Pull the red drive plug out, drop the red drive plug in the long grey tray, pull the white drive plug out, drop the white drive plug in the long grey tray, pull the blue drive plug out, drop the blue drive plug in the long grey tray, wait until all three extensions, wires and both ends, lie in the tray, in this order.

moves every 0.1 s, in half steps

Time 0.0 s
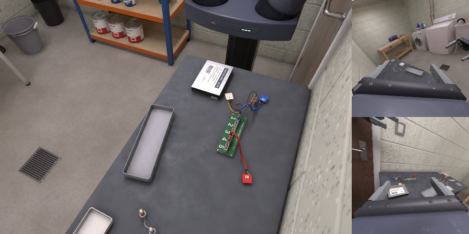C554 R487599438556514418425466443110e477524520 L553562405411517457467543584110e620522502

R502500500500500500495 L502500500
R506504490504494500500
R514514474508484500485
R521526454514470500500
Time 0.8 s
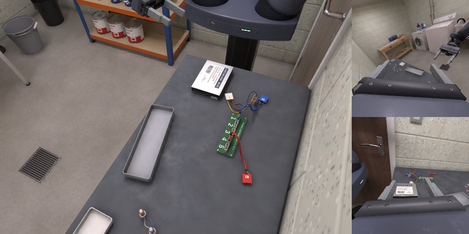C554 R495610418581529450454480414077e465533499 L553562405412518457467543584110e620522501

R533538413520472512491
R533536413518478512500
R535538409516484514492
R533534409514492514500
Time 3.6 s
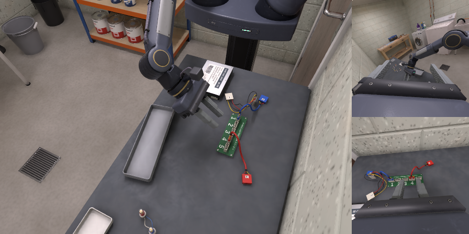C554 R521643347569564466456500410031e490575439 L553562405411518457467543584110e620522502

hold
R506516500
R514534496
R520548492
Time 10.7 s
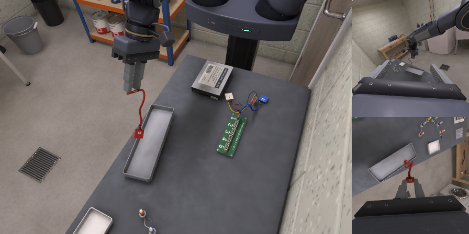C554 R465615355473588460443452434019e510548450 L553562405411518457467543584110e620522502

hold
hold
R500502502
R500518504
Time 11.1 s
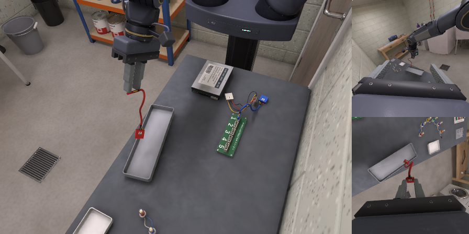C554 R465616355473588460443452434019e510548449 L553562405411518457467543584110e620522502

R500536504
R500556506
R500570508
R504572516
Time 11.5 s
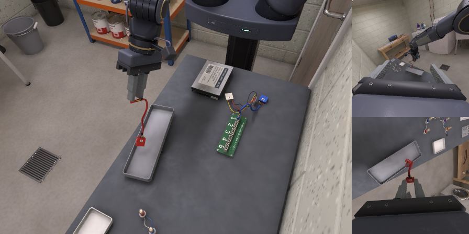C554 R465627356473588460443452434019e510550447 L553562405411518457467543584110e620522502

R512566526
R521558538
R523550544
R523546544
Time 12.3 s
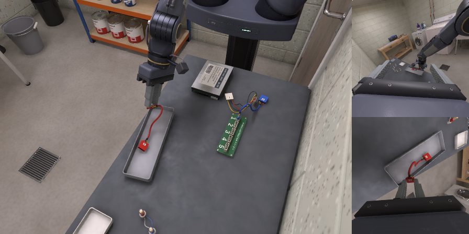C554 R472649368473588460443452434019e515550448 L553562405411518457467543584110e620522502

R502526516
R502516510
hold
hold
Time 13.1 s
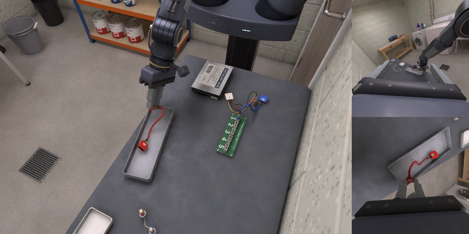C554 R472653370473588460443452433019e515551447 L553562405411518457467543584110e620522502

hold
R500498502498500500515
R500498502498500500508
R500498502500500500500
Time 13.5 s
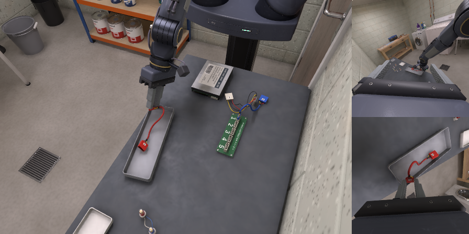C554 R472653370473588460443452434028e515551447 L553562405411518457467543584110e620522502

hold
hold
hold
hold
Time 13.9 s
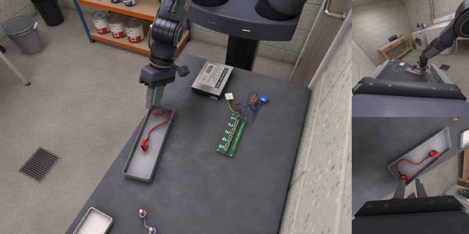C554 R472653370473588460443452434027e515551447 L553562405411518457467543584110e620522502

hold
hold
hold
hold
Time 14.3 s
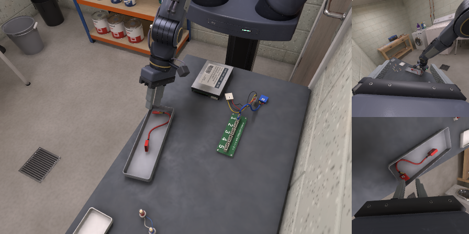C554 R472653370473588460443452434027e515551447 L553562405411518457467543584110e620522502

hold
hold
hold
hold
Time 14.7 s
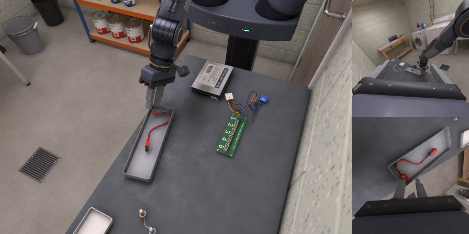C554 R472653370473588460443452434027e515551447 L553562405411518457467543584110e620522502

R502476504
R508458508498502498500
R534460513490508492500
R564478517480514484500
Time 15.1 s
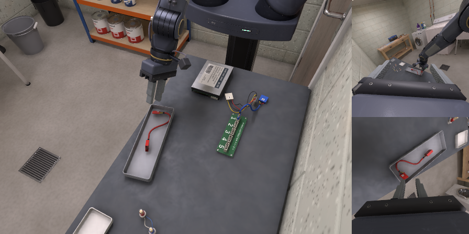C554 R475647372474587458440452436027e517546451 L553562405411518457467543584110e620522502

R590496521472520478500
R600510522468524477497
R606514522468526475500
R610514524466526471500
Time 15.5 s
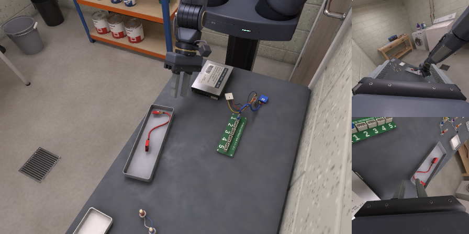C554 R496648375480580443423451459027e524541456 L553562405411518457467543584110e620522502

R608512524468526471500
R606510524470528471497
R610510524470530471500e550510501
R606508524472532472500
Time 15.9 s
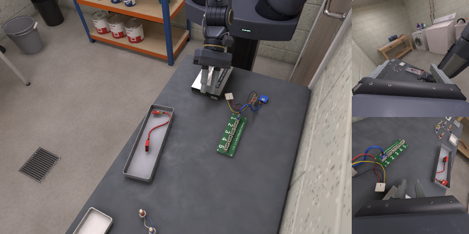C554 R519651380482568429408463487021e530541457 L553562405411518457467543584110e620522502

R608506524472534470500
R606502524474536470497
R604498524474538470500
R604496524476540472500
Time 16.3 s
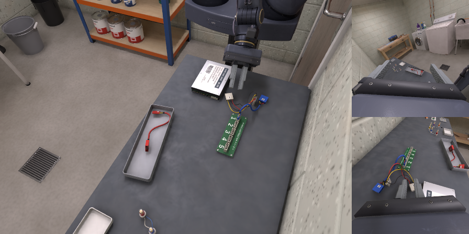C554 R542651385476558422403485518018e547545460 L553562405411518457467543584110e620522502

R596496522478540474500
R584496519480538476500
R548508503488526484500e542530507
R514518490496512494497
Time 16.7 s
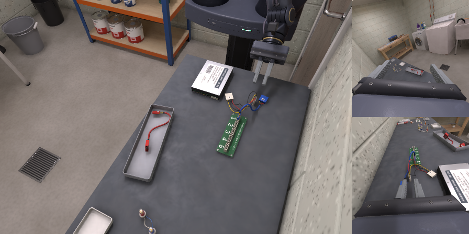C554 R559652388464552422410504544018e560551463 L553562405411517457467543584110e620522502

R496516486
hold
R498500498
hold
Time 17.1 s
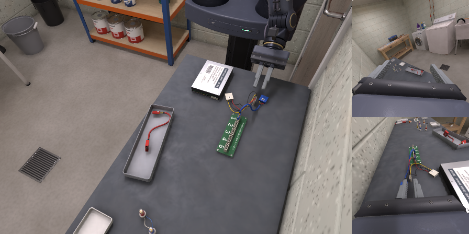C554 R559654386464552422411504545015e560554461 L553562405411517457467543584110e620522502

hold
hold
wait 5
R492506490
R488514480
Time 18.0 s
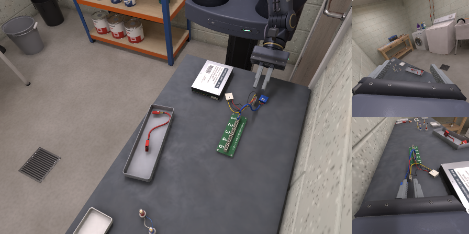C554 R558654385464552422411504545015e560555461 L553562405411517457467543584110e620522502

R486518476
R490514480
R490510482
R490510484
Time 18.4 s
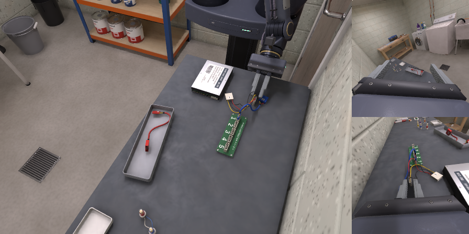C554 R556658380464552422411504545015e559558457 L553562405411517457467543584110e620522502

R492510486
R494508486
hold
R496500500
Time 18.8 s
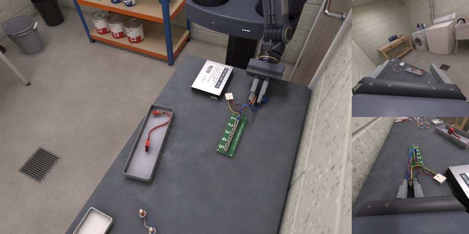C554 R554660377464552423411504545015e558561455 L553562405411517457467543584110e620522502

hold
R498498502500500500485
hold
hold
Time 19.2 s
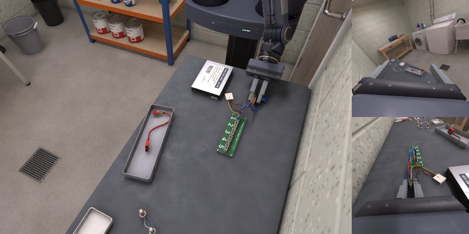C554 R554660377464552423411504545015e558560455 L553562405411517457467543584110e620522502

R500498502
hold
hold
hold
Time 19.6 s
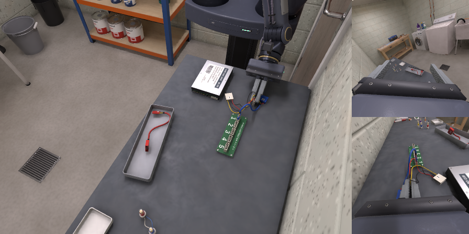C554 R554660377464552423411504545005e558560455 L553562405411517457467543584110e620522502

hold
R494478504
R486454508
R476428512498502498500
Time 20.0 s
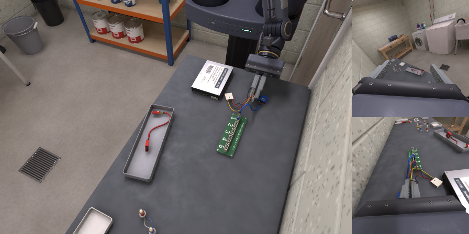C554 R552653378464552422411504545005e557557457 L553562405411517457467543584110e620522502

R466412515498506496500
R460404515500508496500e455424539
R454402511500508494500e451428543
R444410501498508494500
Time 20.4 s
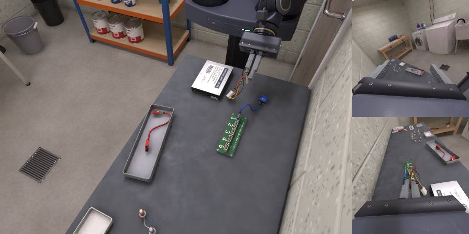C554 R544633380462552424413508549005e547541465 L553562405411517457467543584110e620522502

R430426487498510496500
R423452469500510496500
R419474455500508494500
R419490447498508494500
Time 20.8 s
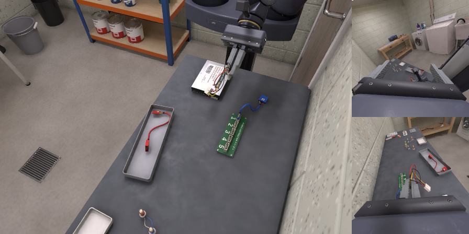C554 R527625372459554426417512555005e535535466 L553562405411517457467543584110e620522502

R417494445498508496500
R419496443498506496500
R419496443498506496500
R419496445498506496500
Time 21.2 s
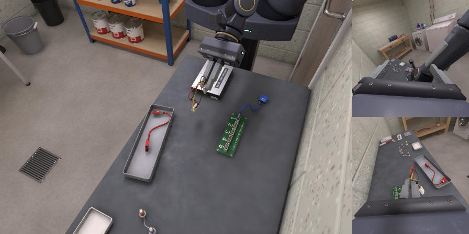C554 R510624360457554428421514559005e526538459 L553562405411518457467543584110e620522502

R421496447498506496500e464522471
R419496445498508494500e463526469
R421496445498508494500
R423496447498506496500
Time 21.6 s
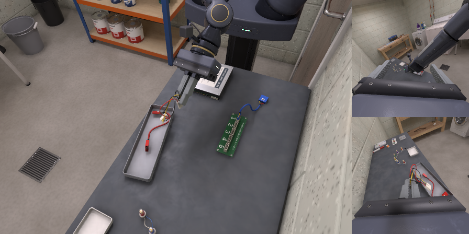C554 R493624348455555430425518563005e517544452 L553562405411518457467543584110e620522502

R427496451498506496500
R439496459
R460496473498502498500
R480496488
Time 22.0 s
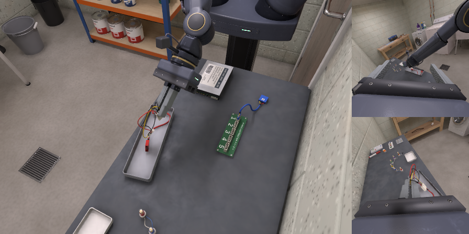C554 R481624340454556431427520565005e508550448 L553562405411518457467543584110e620522502

hold
R500498502
hold
hold
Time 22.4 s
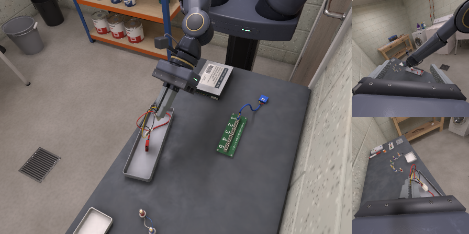C554 R481624340454556431427520565005e508550447 L553562405411518457467543584110e620522502

hold
hold
hold
R500502502496500494500
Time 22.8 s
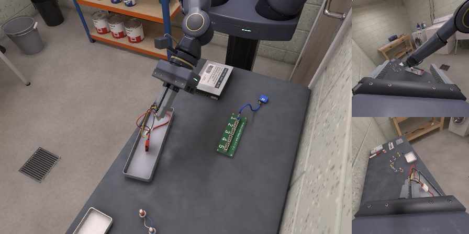C554 R481624340454556431427521565005e508550447 L553562405411518457467543584110e620522502

R502508500490498488500
R502512498484496482500
R502516498482494478500
R502520500482494476500e492504500
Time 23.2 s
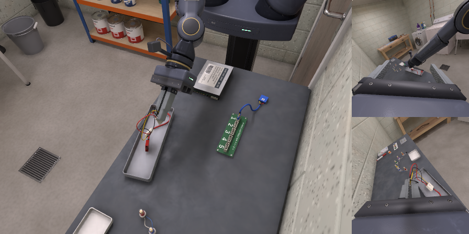C554 R481627339464553423429537559005e509550447 L553562405411518457467543584110e620522502

R504522502482494476500e454508501
R502532502488496484500e434518497
R500540500494498494500e438530491
R500550498e448542485
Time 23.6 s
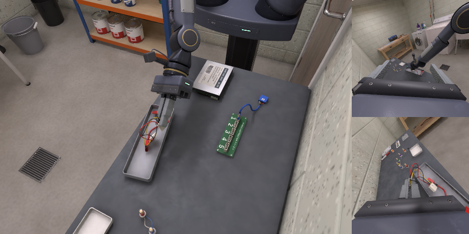C554 R482635339470550419432548555005e498554447 L553562405411518457467543584110e620522502

R496548492e456546485
R486540480e462552483
R475534468e474554480
R471528460e494552478
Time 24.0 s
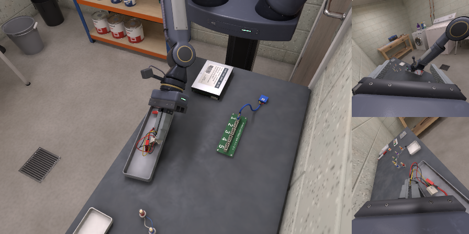C554 R478644333470550419431548555005e491565443 L553562405411518457467543584110e620522502

R471526456e506552476
R471524456e514554476
R469522459
R475524464
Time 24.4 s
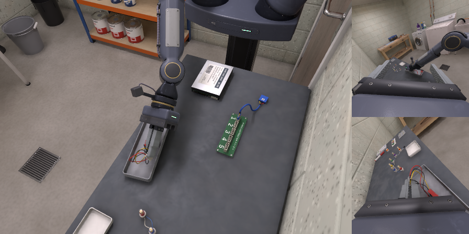C554 R472650324470550419431548555005e493576438 L553562405411518457467543584110e620522502

R480524470
R488526482
R496526494
R500516502
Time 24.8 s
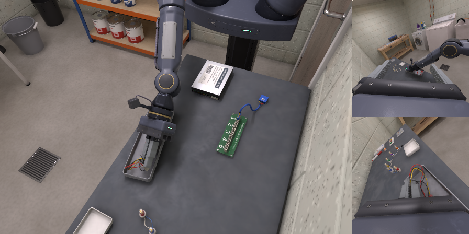C554 R470656320470550419431548555005e494586435 L553562405411518457467543584110e620522502

hold
hold
hold
hold
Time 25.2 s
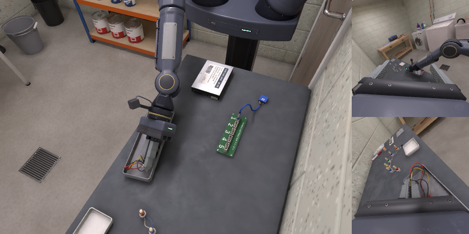C554 R469656320470550419431548555005e494586435 L553562405411518457467543584110e620522502

R502498502
hold
R502496504
R502496504
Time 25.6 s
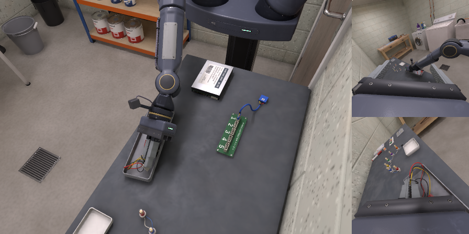C554 R470656320470550419431548555005e494586435 L553562405411518457467543584110e620522502

hold
hold
R500500502500500498514
R500498502500500498511
